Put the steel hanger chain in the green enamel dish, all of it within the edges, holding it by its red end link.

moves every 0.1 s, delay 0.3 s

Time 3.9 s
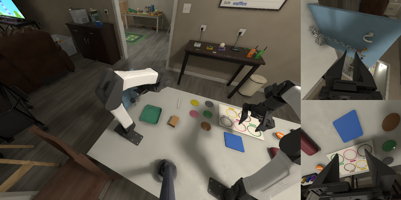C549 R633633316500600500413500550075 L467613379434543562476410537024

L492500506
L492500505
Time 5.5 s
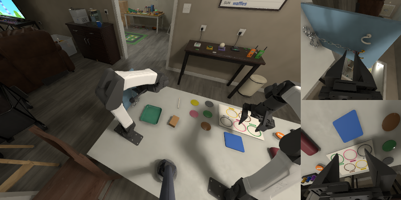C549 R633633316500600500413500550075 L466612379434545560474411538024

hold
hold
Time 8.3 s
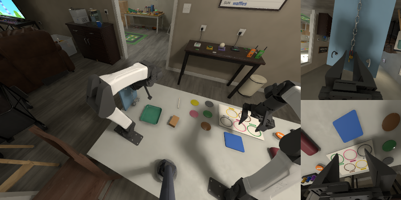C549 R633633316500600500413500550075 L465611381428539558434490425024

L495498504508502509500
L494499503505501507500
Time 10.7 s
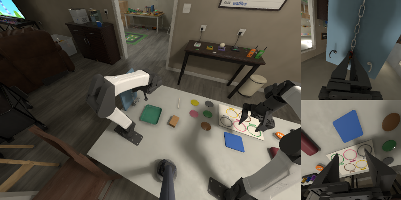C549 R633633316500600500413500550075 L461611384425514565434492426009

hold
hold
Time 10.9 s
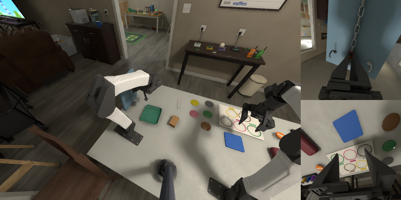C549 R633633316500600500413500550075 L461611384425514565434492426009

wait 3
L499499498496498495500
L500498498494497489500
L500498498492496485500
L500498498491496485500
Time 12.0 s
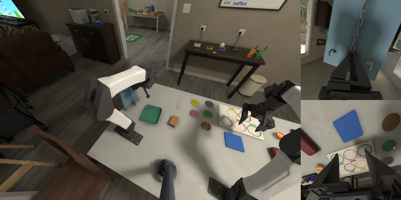C549 R633633316500600500413500550075 L462611383426533559437498423009

L502500499491497484500
L502500499491497484500
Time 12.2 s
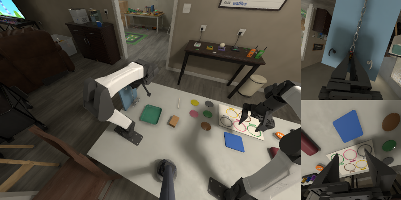C549 R633633316500600500413500550075 L462611383429544555439500421009

L503500501492497485500
L502500500493498487500
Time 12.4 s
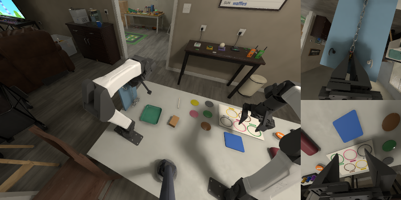C549 R633633316500600500413500550075 L462611382433556549441501419009

L501500501495499491500
hold
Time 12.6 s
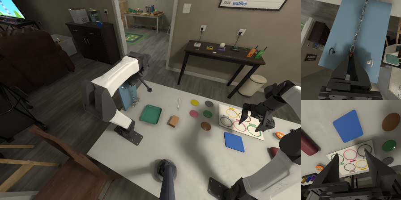C549 R633633316500600500413500550075 L462611382438564545443502418009

hold
hold
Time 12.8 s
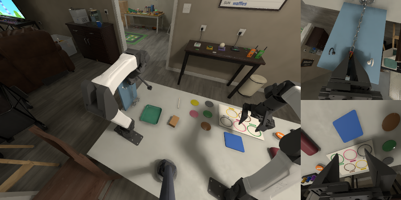C549 R633633316500600500413500550075 L463611382443571541445503417009

L501499501
hold
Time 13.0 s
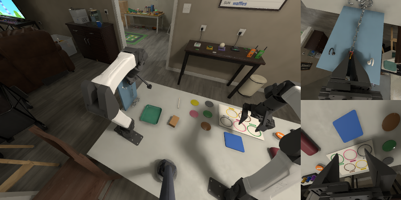C549 R633633316500600500413500550075 L463611382445574539445503417009

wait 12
L502498500500499499500
L503497498500498499500
L503494498
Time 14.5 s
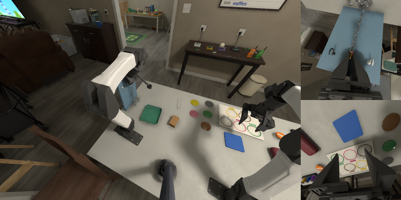C549 R633633316500600500413500550075 L463611381445574539445503417009

L502492500
L502490501502501499500
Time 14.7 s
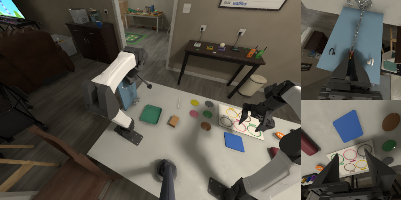C549 R633633316500600500413500550075 L463611381446575538445503416009

L503487501503504498500
L506483500505507498500
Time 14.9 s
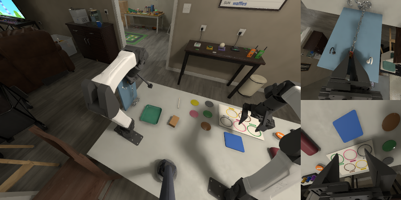C549 R633633316500600500413500550075 L464610381446575538446503416009

L509479499506509499500
L514475499508513500500
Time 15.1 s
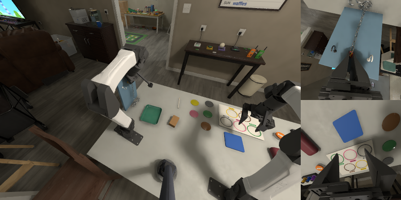C549 R633633316500600500413500550075 L465608381447575539445504417009

L517471500509516502500
L514468500509518503500
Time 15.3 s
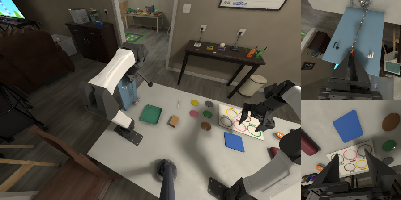C549 R633633316500600500413500550075 L465605381449574544441507420009

L510468501509518503500
L507467502510518503500
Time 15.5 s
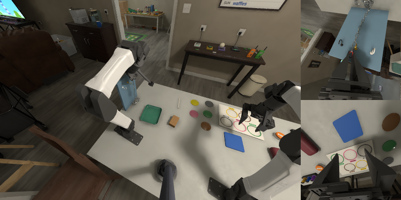C549 R633633316500600500413500550075 L469598381455571554432512428009

L505468503510518504500
L504468505510518504500
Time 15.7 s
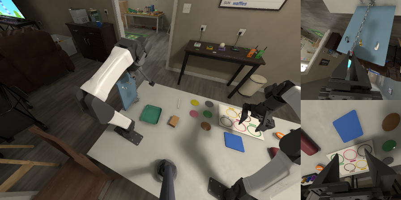C549 R633633316500600500413500550075 L471594381459568561426514435009

L504469505510518503500
L504468505510519503500
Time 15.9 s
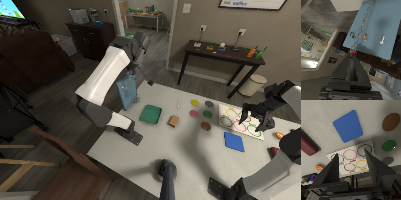C549 R633633316500600500413500550075 L472588381465563570418516445009

L502468504510519503500
L501469505510519503500
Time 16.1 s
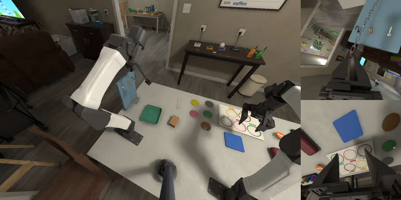C549 R633633316500600500413500550075 L473581382474556579411517458009

L501469505510519503500
L501468505510519503500
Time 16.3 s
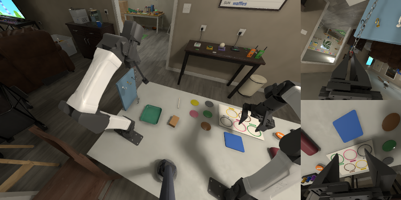C549 R633633316500600500413500550075 L474575383483551584406517471009

L502467505511519503500
L503467505511519503500
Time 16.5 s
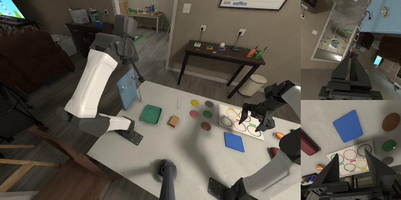C549 R633633316500600500413500550075 L474571384490547588404517480009

L503466505511520504500
L503466505510520504500
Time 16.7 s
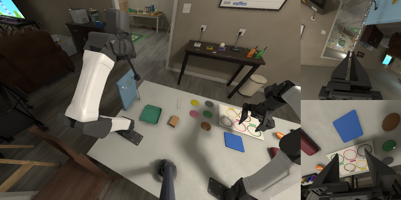C549 R633633316500600500413500550075 L474566384500541591402516493009

L502466505510520503500
L503466505510519503500
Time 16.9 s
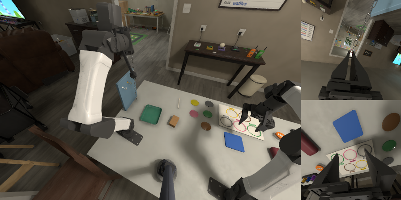C549 R633633316500600500413500550075 L474558385513534593401513509009

L503467504510518503500
L505471501509517503500
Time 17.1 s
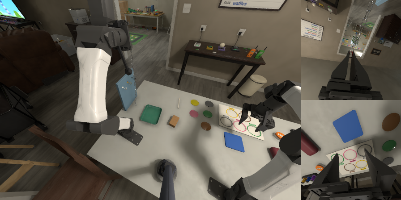C549 R633633316500600500413500550075 L474554386521530593402510518009

L507475498507516502500
L510481491505514502500
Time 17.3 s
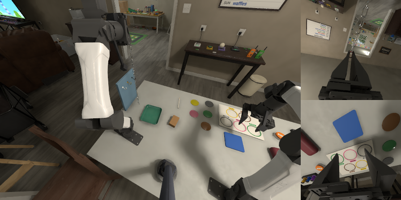C549 R633633316500600500413500550075 L475546387533524591406506533009

L512487485503512502500
L517493477501511502500
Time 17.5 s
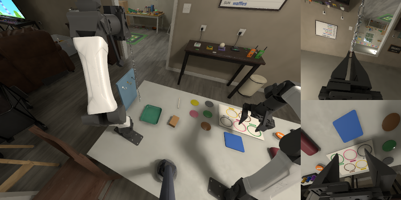C549 R633633316500600500413500550075 L476542387540521589408503540009

L522496472500510501500
L523499470499509501500
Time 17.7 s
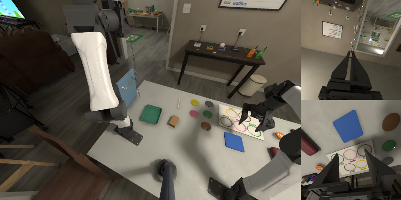C549 R633633316500600500413500550075 L477539386547519586412501548009

L523500470499509501500
L523500468499509502500
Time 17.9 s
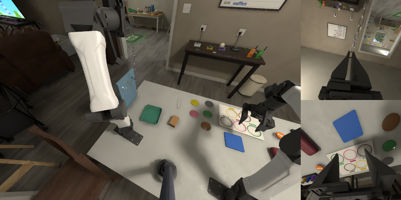C549 R633633316500600500413500550075 L481538381553519583416500554009

L523500467499508502500
L522500467499508501500
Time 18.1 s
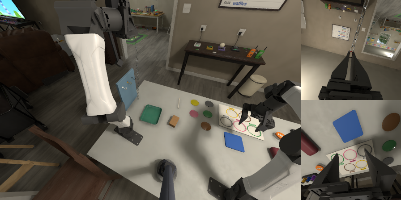C549 R633633316500600500413500550075 L485538376557520580419500558009

L521501469499507501500
L518500472499506500500
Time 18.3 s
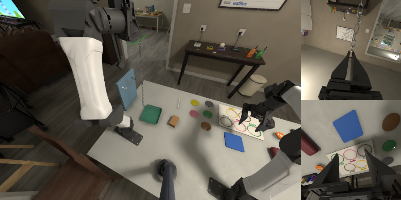C549 R633633316500600500413500550075 L490538370562521576423500563009

L515499479499505500500
L511499486499503500500
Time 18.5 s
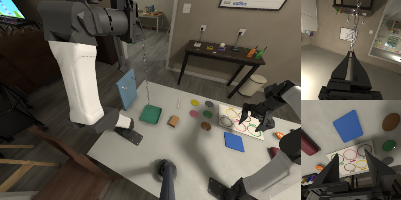C549 R633633316500600500413500550075 L494538364566523572426499568009

L508498490500502500500
L504499495
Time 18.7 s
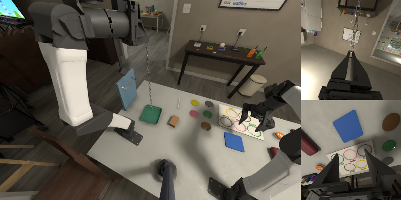C549 R633633316500600500413500550075 L498539359569524568430499571009

hold
hold
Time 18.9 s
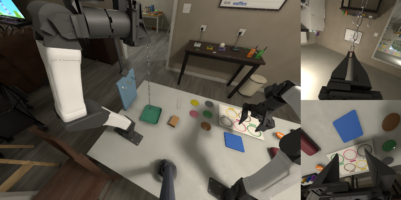C549 R633633316500600500413500550075 L500539356571524566432499573009

hold
L499499501
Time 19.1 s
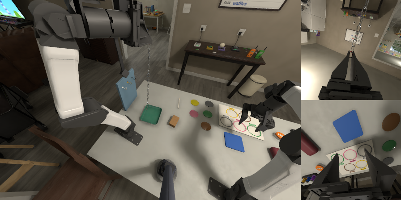C549 R633633316500600500413500550075 L500539355571524566432499574009

hold
L499501501
